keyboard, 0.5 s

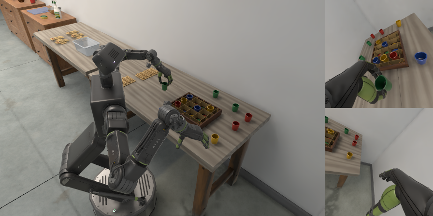R 120 720 665, 0 100 0, 98 0 22, 96, tips 15 -12 123, 21 106 124, 4 106 125, -13 107 122, -28 104 102. L 14 865 1398, -1 100 0, -94 -1 34, 37, tips 15 -21 124, 24 -73 125, 6 -72 125, -10 -42 57, -22 -41 52. Base. Camera 1012, 0 62 79, 100 0 0

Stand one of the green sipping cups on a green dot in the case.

R> d1 L> d72 f2 s96 q7 x15
